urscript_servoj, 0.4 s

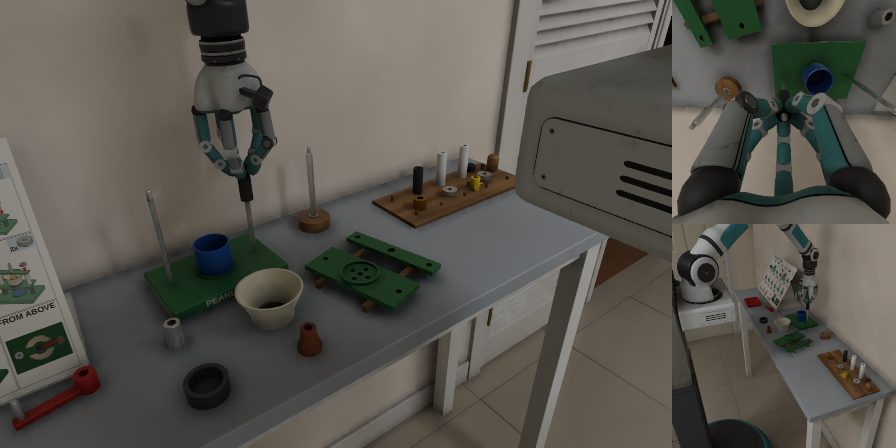R joints -22 49 86 0 45 -17, 624 224 1024, 0 0 -100, 78 63 -1, 13, tips 0 -17 146, 16 -6 146, 8 11 146, -8 10 147, -13 -4 146. Torso joints 863. Base. Camera -6 458 1288, 74 -46 -49, -55 -83 -4
servoj([-0.3764, 0.8492, 1.5027, -0.0003, 0.7925, -0.3023])
rq_move(233)
set_thumb([0.000, -0.017, 0.146])
set_index([0.016, -0.006, 0.146])
set_middle([0.008, 0.011, 0.146])
set_ring([-0.008, 0.010, 0.147])
set_little([-0.013, -0.004, 0.146])
set_torso([0.863])
set_base([0.000, 0.000, 0.0000])

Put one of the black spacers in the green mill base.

servoj([-0.3765, 0.9933, 1.4580, -0.0004, 0.6898, -0.3022])
rq_move(255)
set_thumb([0.000, -0.008, 0.141])
set_index([0.003, -0.001, 0.138])
set_middle([0.002, -0.001, 0.139])
set_ring([-0.001, -0.003, 0.139])
set_little([-0.001, 0.000, 0.138])
set_base([0.000, 0.000, 0.0003])
